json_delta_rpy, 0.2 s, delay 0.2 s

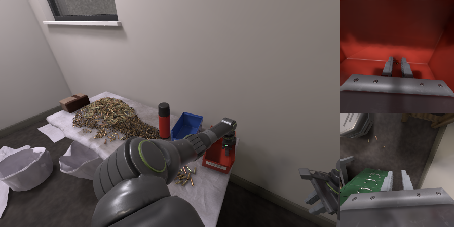R 614 40 168, 0 0 -100, 69 72 0, 22. L 650 410 22, 13 -15 -98, 76 65 0, 20. Camera 96 81 691, 36 73 -57, 89 -45 0

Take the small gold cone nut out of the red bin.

{"right": {"position": {"x": 0.0, "y": -0.1, "z": 0.0}}, "left": {"position": {"x": -0.1, "y": -0.2, "z": 0.9}, "grip": 0.00}}
